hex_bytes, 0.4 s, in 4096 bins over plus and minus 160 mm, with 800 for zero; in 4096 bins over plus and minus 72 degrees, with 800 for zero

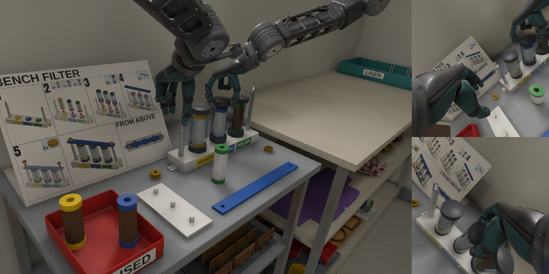R 77 314 903, 1 100 2, -85 0 53, 64, tips 15 8 124, 24 86 125, 6 86 125, -10 40 66. L -44 270 662, 1 100 1, 57 0 -82, 54, tips 15 -12 125, 24 -81 126, 7 -82 125, -10 -41 66. Base. Camera 487, 4 44 90, 100 -9 0

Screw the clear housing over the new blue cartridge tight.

80A7FF7FD8027FE37B6B280A8578007F77BE8008017B4800800800800800800800800800800709800800800800800800800800800800800800800800800
